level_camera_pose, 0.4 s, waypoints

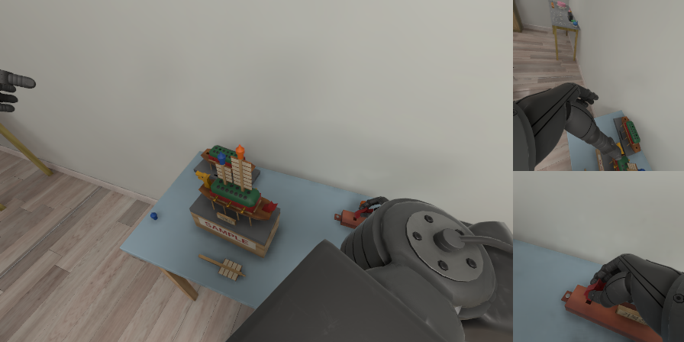R 350 596 368, -53 82 20, 35 0 94, 8, tips 13 30 104, 20 50 105, 5 50 105, -9 35 47, -18 34 43. L -316 127 266, 53 58 61, 84 -33 -42, 81, tips 13 10 103, 18 -89 104, 3 -90 105, -11 -90 102, -24 -88 86. Base. Head -42 47. Camera 669, 0 73 68, 100 0 0
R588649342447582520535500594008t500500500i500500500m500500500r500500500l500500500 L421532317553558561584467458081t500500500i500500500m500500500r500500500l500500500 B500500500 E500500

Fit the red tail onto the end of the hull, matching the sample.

R562628364441579484508526596000t501513496i499494498m499494498
